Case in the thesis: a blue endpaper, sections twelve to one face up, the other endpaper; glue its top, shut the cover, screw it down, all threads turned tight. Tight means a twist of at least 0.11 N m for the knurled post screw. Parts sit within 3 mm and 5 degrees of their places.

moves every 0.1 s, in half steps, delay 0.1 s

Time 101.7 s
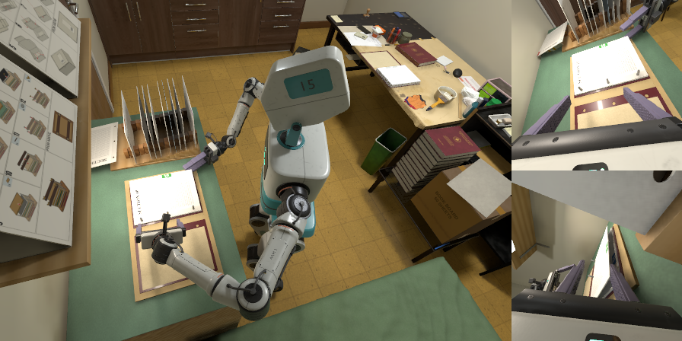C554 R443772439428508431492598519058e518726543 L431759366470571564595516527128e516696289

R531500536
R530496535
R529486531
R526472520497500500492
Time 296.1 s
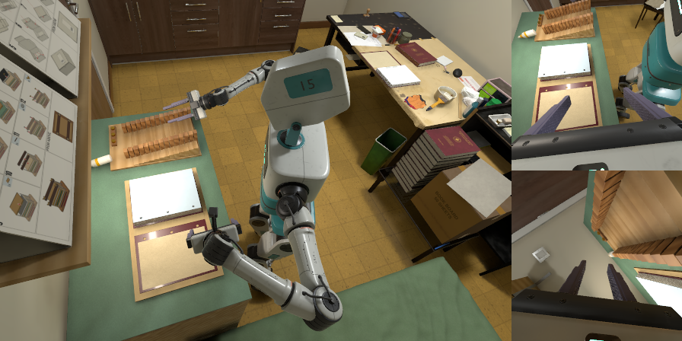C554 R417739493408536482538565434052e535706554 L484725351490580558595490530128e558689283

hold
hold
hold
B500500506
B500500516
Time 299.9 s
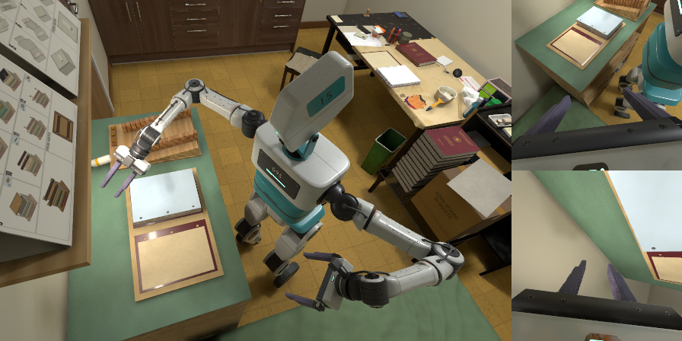C554 R379747393445559440583531454052e451704500 L554725314452580535547490588128e655689317

R433528583501532476500
R436530585500532477500
R441532588500530477500
R446532592501530479500e499494499
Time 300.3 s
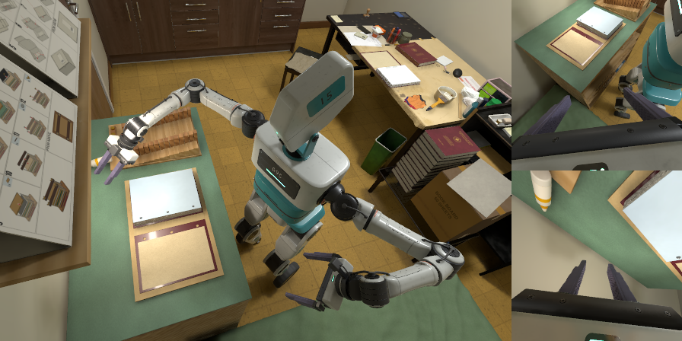C554 R364754412445569453575516436052e452704500 L554725314452580535547490588128e655689317

R451534592501532479500 Le500500500
R458536597504532479500
R464538599504532479500
R470534599503532480500e497496497
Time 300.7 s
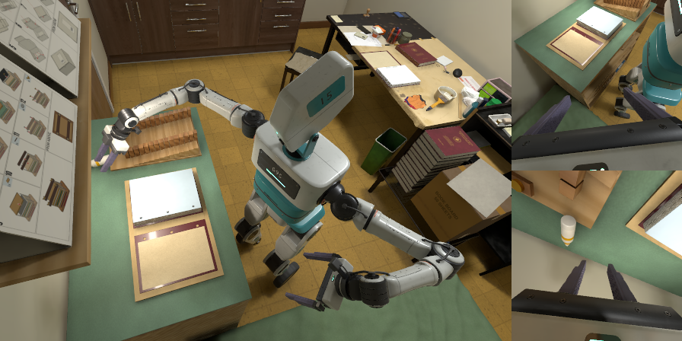C554 R355761433448578467560506420052e451704499 L554725314452580534547490588128e655689317

R477536598503530480500e494496494
R484530582504526484500e493498493
R491524561504520487500
R496510533
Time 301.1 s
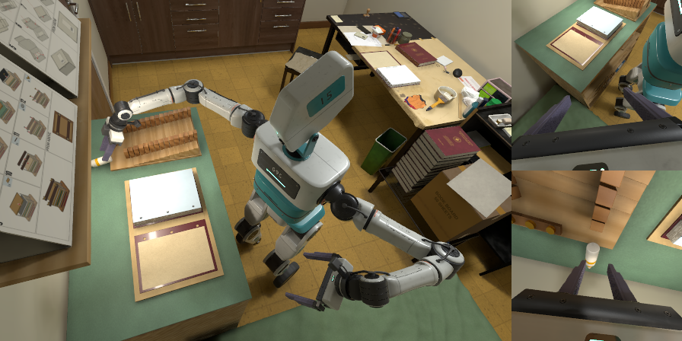C554 R350769452453586478542500409052e451704498 L554725314452580534547490588128e655689317

R500504511
hold
hold
R489520494500502500500
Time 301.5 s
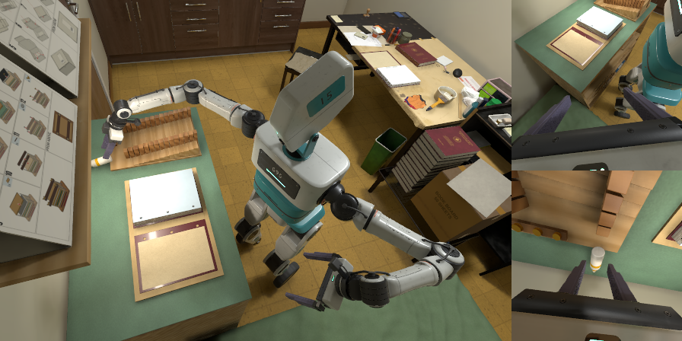C554 R350769455454586480540500408052e450704498 L554725314452580534547490588128e655689317

R477538492501502499500
R474546489
R476546490
R477546492
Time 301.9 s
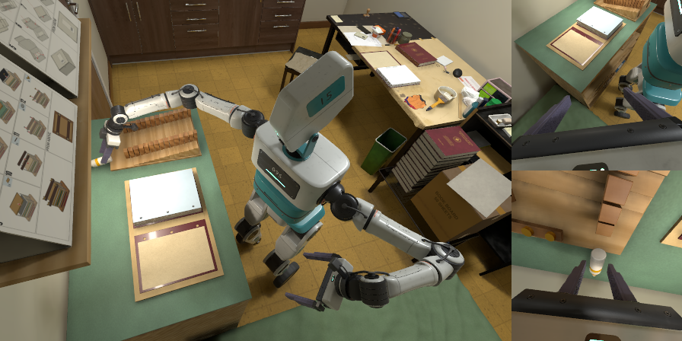C554 R346777454455587481539500408052e447706492 L554725314452580535547490588128e655689317

R479542490
R487526493
R494508497
R499498501500502500500
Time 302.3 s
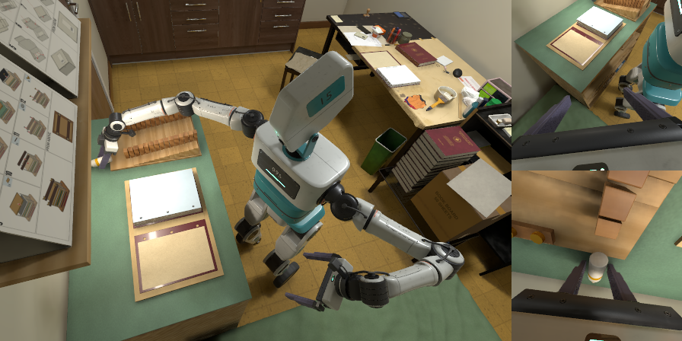C554 R342785452455587481539500408052e444710485 L554725314452580534547490588128e655689317

R500498500500502500497
hold
hold
hold
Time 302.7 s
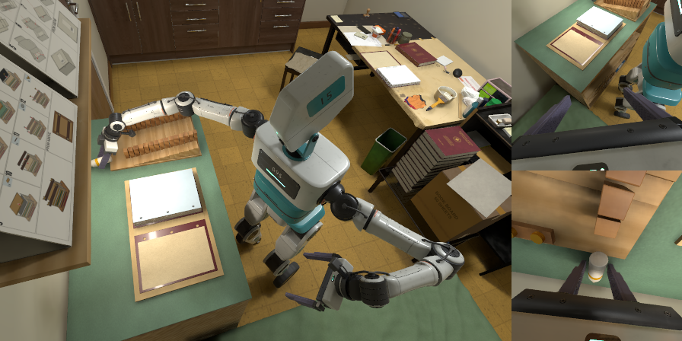C554 R342785452454587481538500408052e444710485 L554725314452580534547490588128e655689317

hold
R500500500500500500497
hold
R500500500500500500497
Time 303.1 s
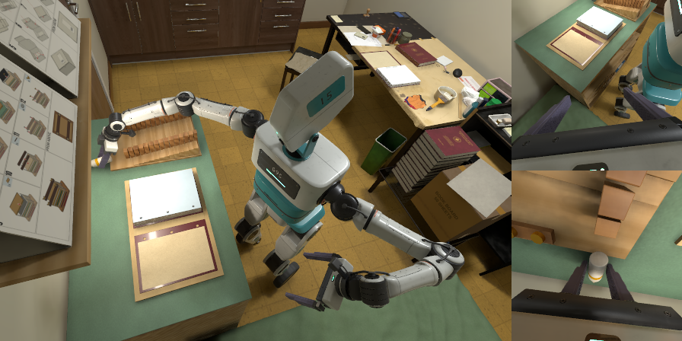C554 R342784452454587481538500408046e444710485 L554725314452580535547490588128e655689317

hold
R500500500500500500497
hold
R500500500500500500497
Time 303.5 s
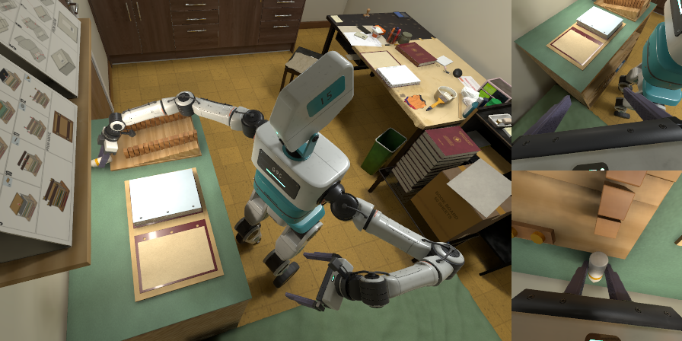C554 R342784452454587481538500408040e444710485 L554725314452580535547490588128e655689317

hold
R500500500500500500497
hold
R500500500500500500497
hold
R500500500500500500497
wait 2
R500500500500500500497
hold
R499500501
hold
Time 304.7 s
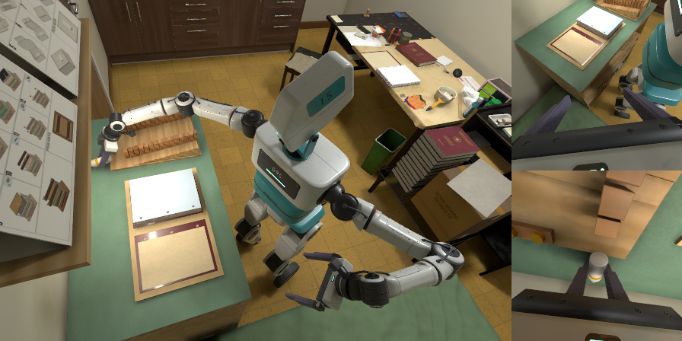C554 R342784452454587481538500408035e444710485 L554725314452580535547490588128e655689317

hold
hold
R500482500
R500460500
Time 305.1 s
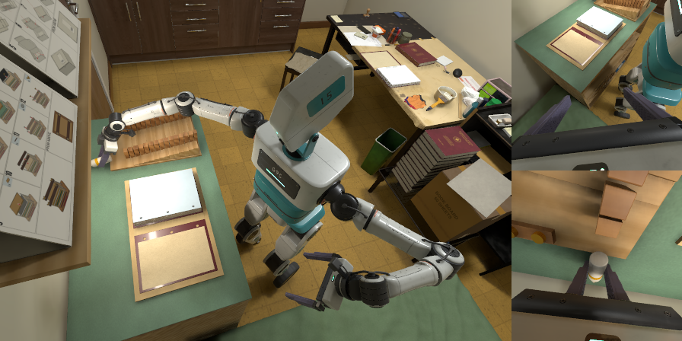C554 R342784452454587481538500408035e444710485 L554725314452580534547490588128e655689317

R500440500
R504432499499500499500
R520426497494504494500
R538426495490510487500
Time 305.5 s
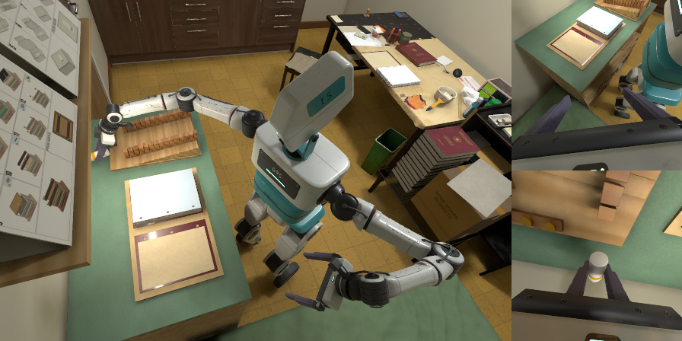C554 R343771452455587481538499407035e444707487 L554725314452580534547490588128e655689317

R564428492484516482500
R585434485481520476500
R599444482481522473500
R603456478483524472500
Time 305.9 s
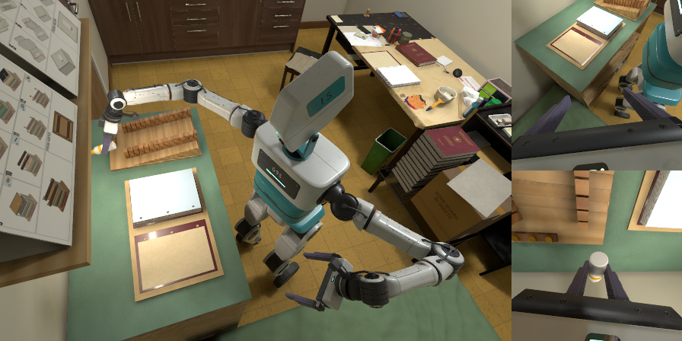C554 R358756449465590475524483404035e449702496 L554725314452580535547490588128e655689317

R607464474484522470500
R610470468486522469500
R610478465488522469500
R610484459491520469500
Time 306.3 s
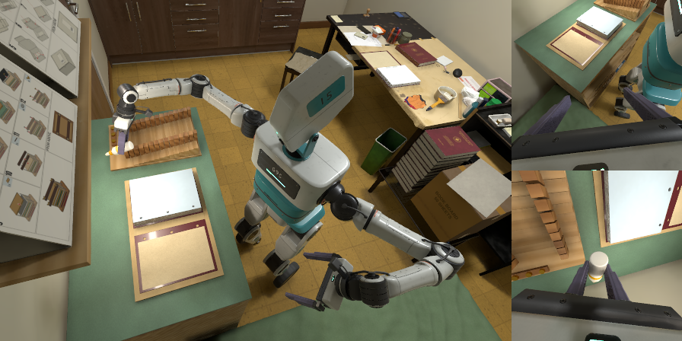C554 R381748443479593470502470405035e455701505 L554725314452580535547490588128e655689317

R610490457493520470500
R608494452494520472500
R608500449495520470500
R606502444498520470500
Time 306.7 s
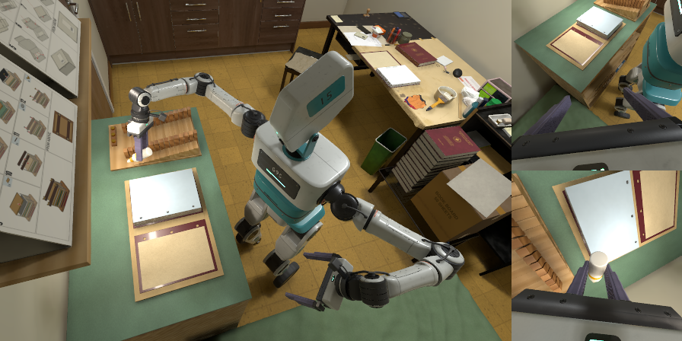C554 R404746434493594468481467408035e459701508 L554725314452580535547490588128e655689317

R604508442500520469500
R604512440500518469500
R603514438500516469500
R600516438501516467500e483494480 Le499500501
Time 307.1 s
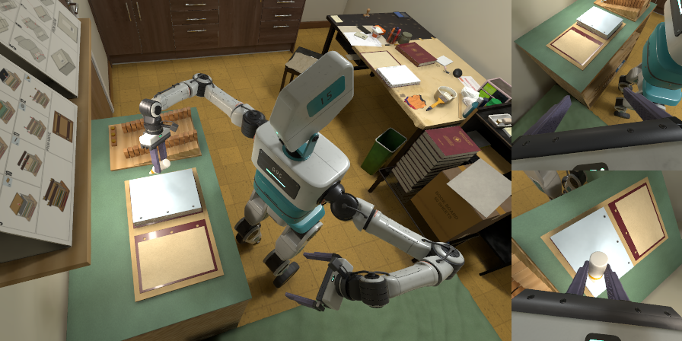C554 R427748421509594467461473412035e457701507 L554725314452580535547490588128e655689317

R600518438501516465500e481492476
R598516440501516465500
R601518442502516463500
R598516442504514465500
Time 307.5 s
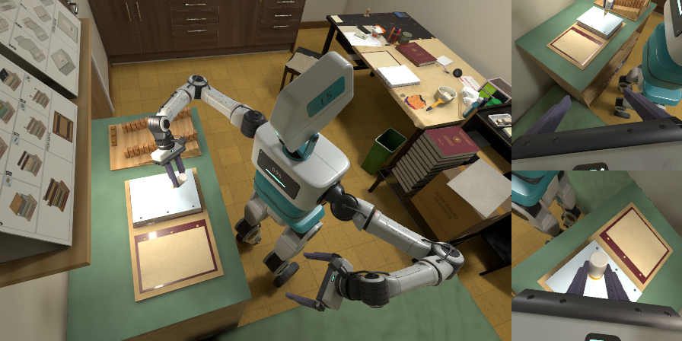C554 R448752408528590467445487418035e453700502 L554725314452580534547490588128e655689317

R583512453503512469500
R561508467501510476500
R532504481
R510500493499502496500
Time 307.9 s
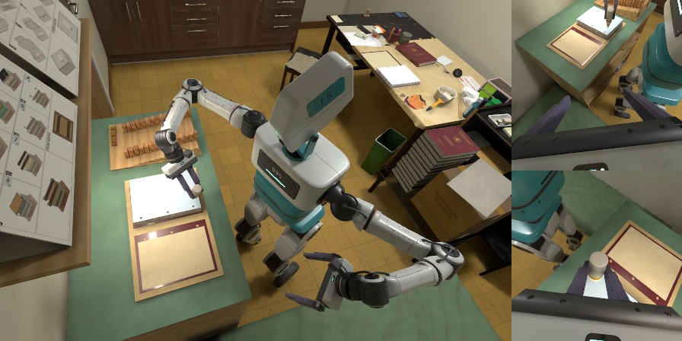C554 R464754398543583466437501422035e449701496 L554725314452580534547490588128e655689317

R500500500499500499500
hold
R500502500
R501514499
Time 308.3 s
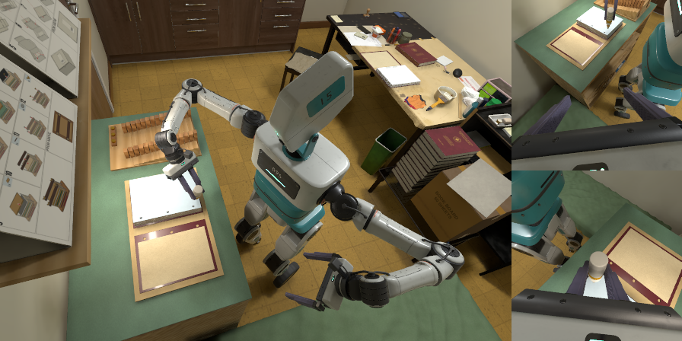C554 R465754398544583465437501423035e449701496 L554725314452580535547490588128e655689317

R503526497499498501500
R501524499
R493514496500502500500
R455506483500510500500
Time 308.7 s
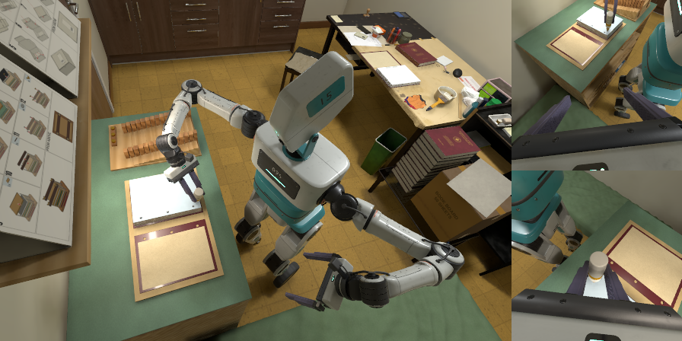C554 R465759398544583465437500422035e449702496 L554725314452580534547490588128e655689317

R413504468500518500500
R394504460500522500500e483496463
R391504457500522503500e483492461
R389504459500524503500
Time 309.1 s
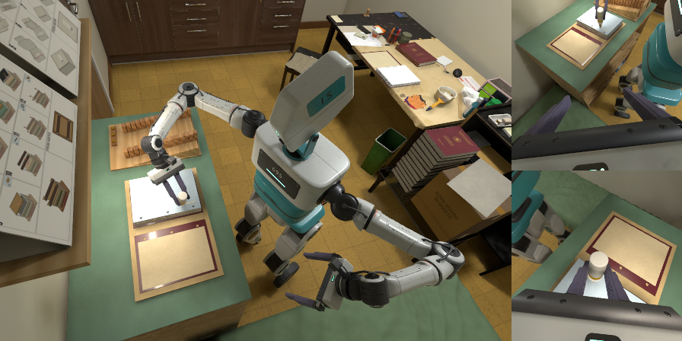C554 R447759391540582460428501431035e446702490 L554725314451580534547490588128e655688317

R389504459500524503500
R391504460500522503500
R391504460500522503500
R389504459500524503500
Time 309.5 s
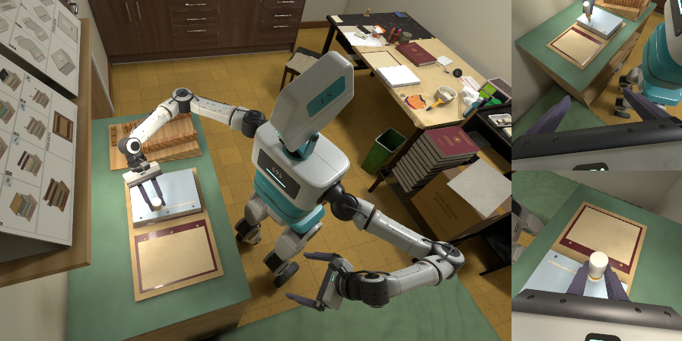C554 R424759383532583454418501443035e441702480 L554725314452580534547490588128e655688317

R394504468500522503500e488498441
R422504513499514501500e496496482 Le499502499
R461504557
R522504566500494503500
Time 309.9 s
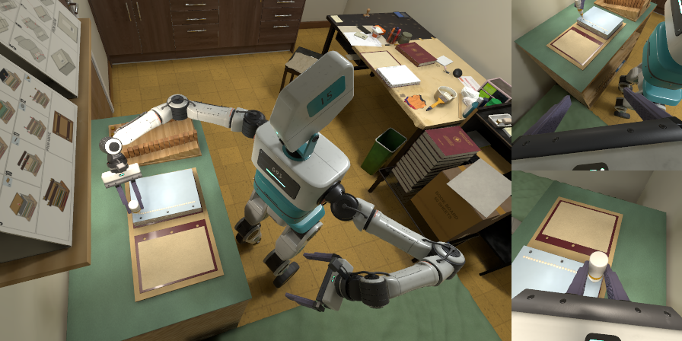C554 R406759381526582450411500454035e439702469 L554725313452580535547490588128e655688317

R578504552501482501500
R605504541501478501500
R611504541501478499500
R609504543501476499500
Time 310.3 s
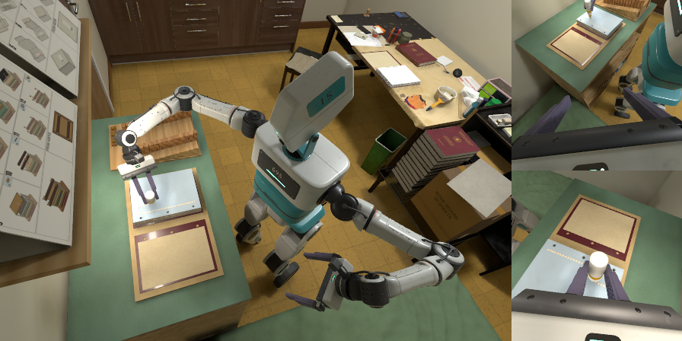C554 R422759392530583453417498444035e443702484 L554725314452580535547490588128e655688317

R609504543501476499500
R611504541501478496500
R612504543501476496500
R611504544503476497500
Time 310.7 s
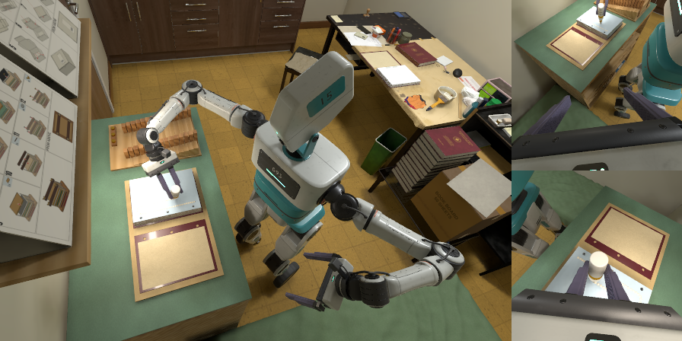C554 R445759400537583459428498431035e449703496 L554725314452580535547490588128e655688317

R602504541503478497500
R565504528501486496500
R526504511
hold
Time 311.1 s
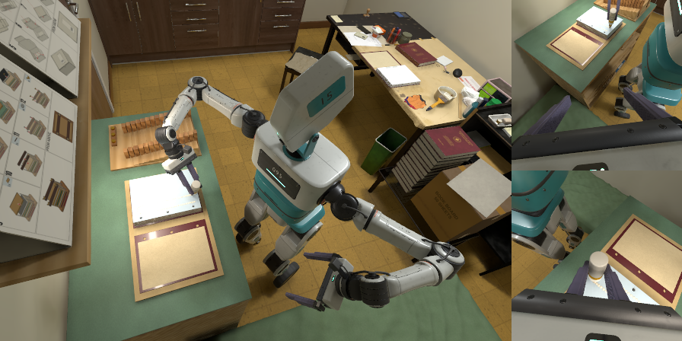C554 R462759407542583464437499423035e454703503 L554725314452580535547490588128e655689317

hold
R490504535
R472504562
R438502535500510500500
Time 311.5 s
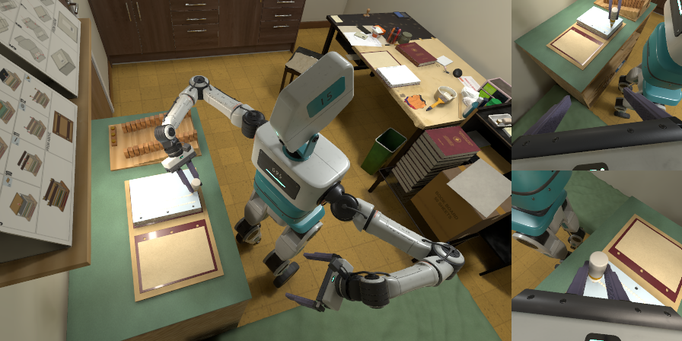C554 R460759411543583464437499422035e455703505 L554725313452580535547490588128e655688317

R408504488501518501500
R395504461503520500500e464494456 Le500500500
R394502460503522500500
R391504460501522501500
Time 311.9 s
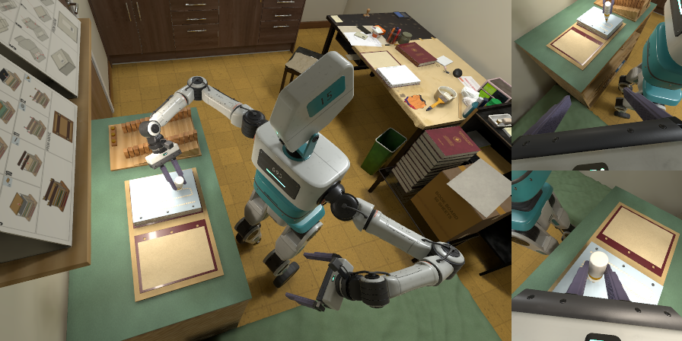C554 R441759409539583459428500431035e454703503 L554725314451580534547490588128e655688317

R394504460499524501500
R391502460500524503500
R391504460500524503500
R392504459500522503500
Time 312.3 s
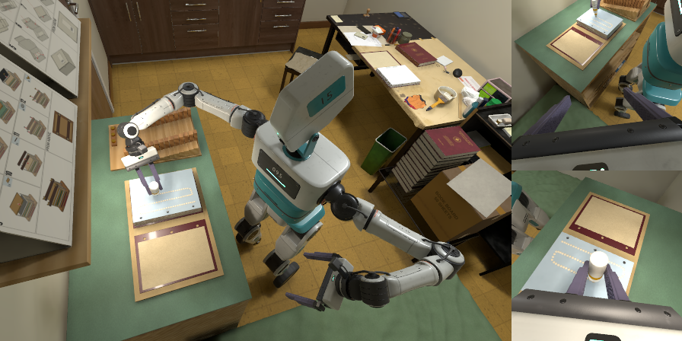C554 R417759401532583454417501444035e446702491 L554725314451580534547490588128e655688317

R396502468500522503500e475494434 Le500500500
R424502512
R461502557
R523502565499494501500
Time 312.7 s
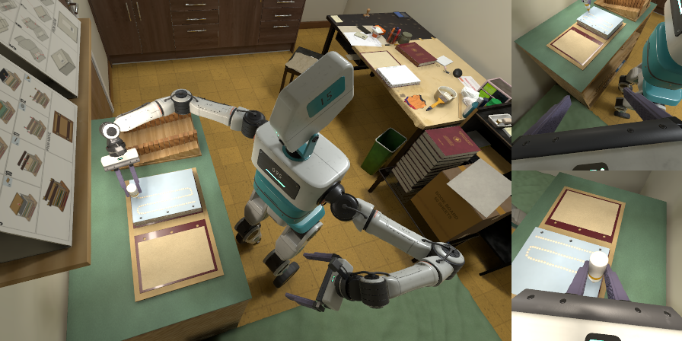C554 R399759399526583450411501454035e441702478 L554725313452580535547490588128e655688317

R578502552499484501500
R605502541501478501500
R612502540501476499500
R611502541501476499500
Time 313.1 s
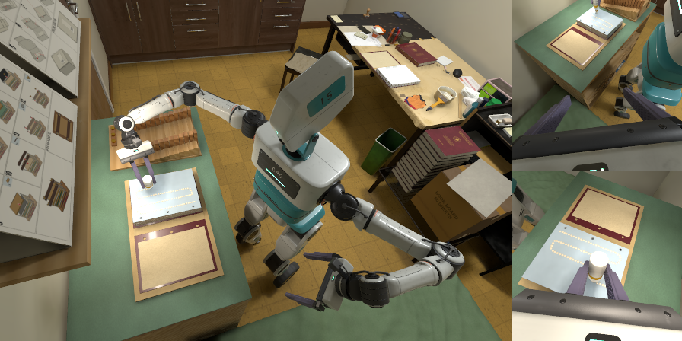C554 R415759410531583454417499444035e447703493 L554725314452580535547490588128e655688317

R609502543500478497500
R611502541500478497500
R611502541500476497500
R611502541500476497500
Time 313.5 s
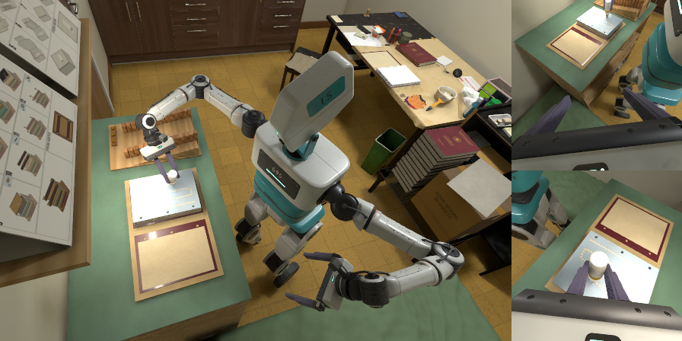C554 R439759419537583459428498431035e456703506 L554725314452580535547490588128e655688317

R601502546501478496500
R553502560501486496500
R495502568e536506529 Le499500499
R444502532500508497500
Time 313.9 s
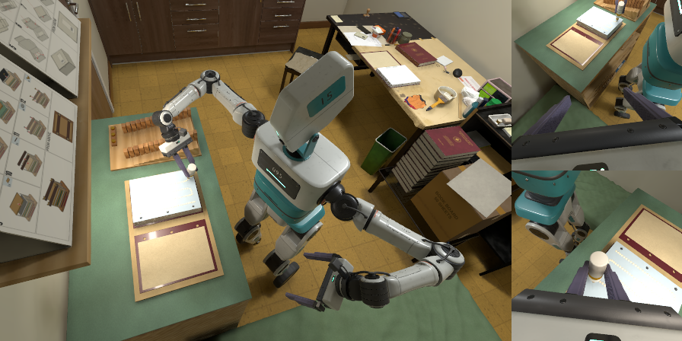C554 R454759430543583464437499423035e466702515 L554725314452580535547490588128e655688317

R409502484501516499500
R395502461501520499500
R392502459500522500500
R394502460500524503500
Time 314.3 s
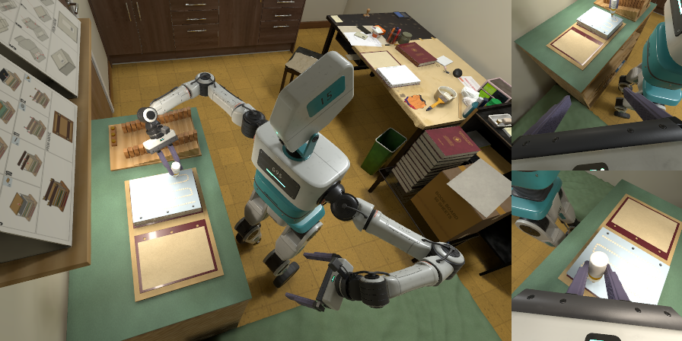C554 R435759427539582459428500431035e461703511 L554725314452580535547490588128e655688317

R392502459500524503500
R391502457500522503500
R392502459501522501500
R392502459500524503500e458494425 Le500500500
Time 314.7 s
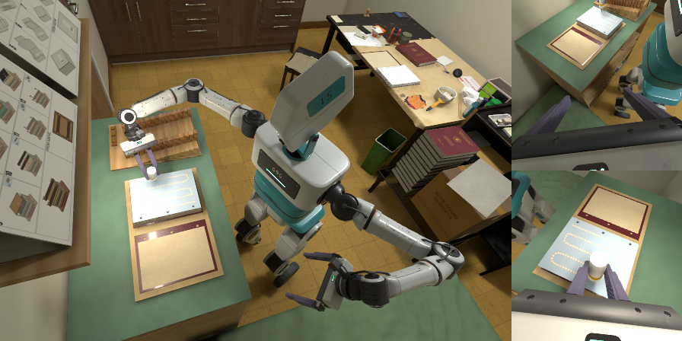C554 R411759419532583454417500444035e450703498 L554725314451580534547490588128e655688317

R398502461500522503500
R436502477500514503500
R477498492
R494482500
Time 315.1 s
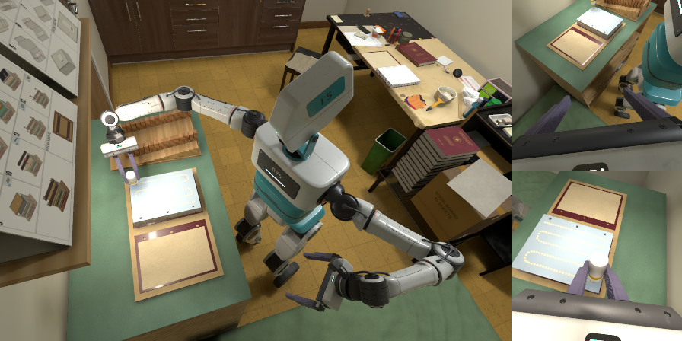C554 R395759413526583450411501454035e443702483 L554725313452580534547490588128e655688317

R499466499
R500472500
hold
hold
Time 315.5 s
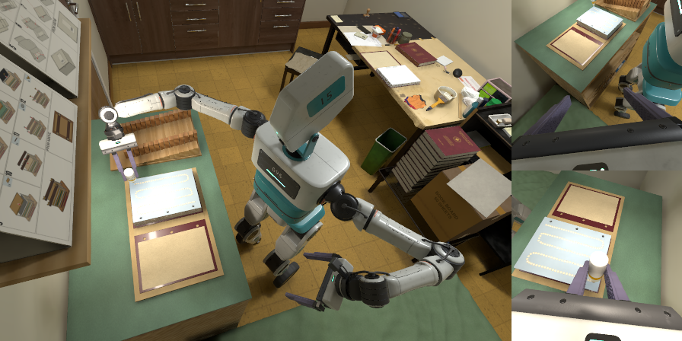C554 R394754413525583450411500455035e443701484 L554725314452580535547490588128e655688317

hold
R499488504502490510500
R494474511507480521500
R489464520510470530500
R482460524512464537500
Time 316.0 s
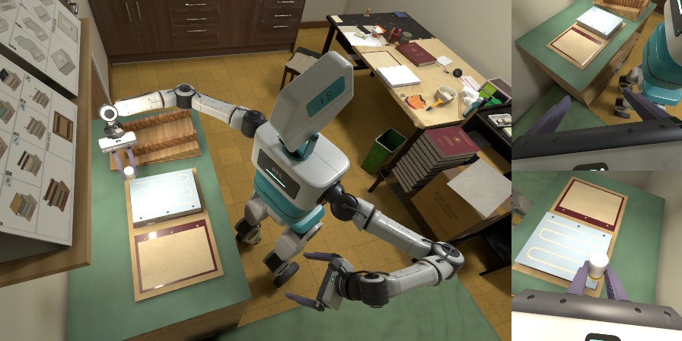C554 R394752414522586454415494448035e443699484 L554725314452580534547490588128e655688317

R472464529512462539500
R465472533510462538500
R456482533510460538500
R449492532509460540500
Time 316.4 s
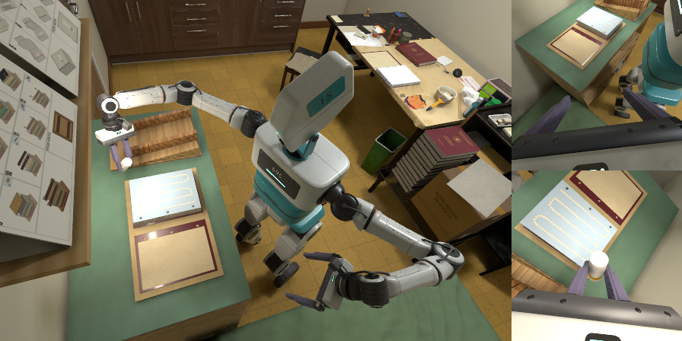C554 R388744421507594466437478426035e444696485 L554725314452580535547490588128e655688317

R442500530507460538500
R437510530509460537500e503496506
R431520530509458537500
R427528532509458537500
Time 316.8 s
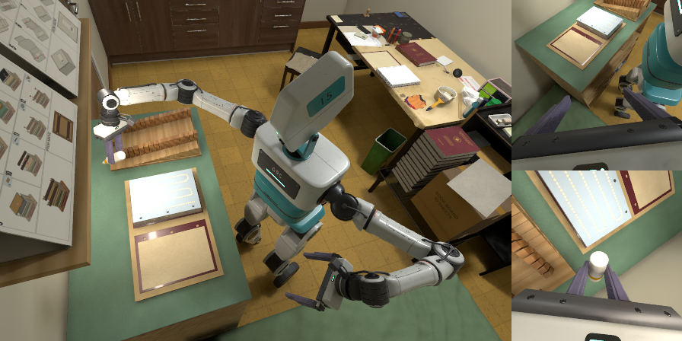C554 R376744428489596472470470409035e444695487 L554725314452580534547490588128e655689317

R423540536512458537500
R421548540514460537500
R423556547516462535500
R427560554519466532500
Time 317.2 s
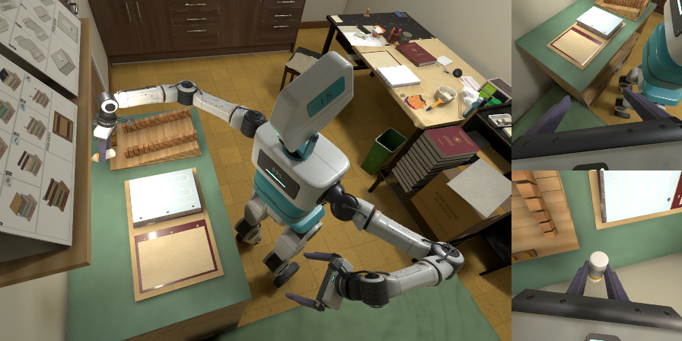C554 R359752436472593475508476403035e444698487 L554725314452580534547490588128e655689317

R433562563519468530500
R441560563519472527500
R461560548514482520500
R480558526509492511500e501514501
